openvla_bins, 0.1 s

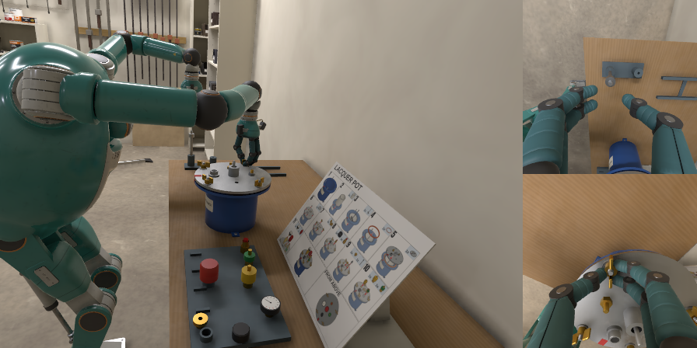R -55 -45 1137, -8 93 37, 76 30 -58, 5, tips 0 -12 145, 12 13 147, -12 8 146. L -304 -259 1429, -9 93 37, 97 -1 26, 34, tips 0 26 145, 12 -25 147, -12 -25 146. Base. Camera 561, 9 -93 -37

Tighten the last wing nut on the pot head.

128 128 129 125 163 142 0 128 128 128 128 128 128 128 128 128 128 128 128 128 128 128 69 128 128 128 128 128 128 128 128 128 128 128 128
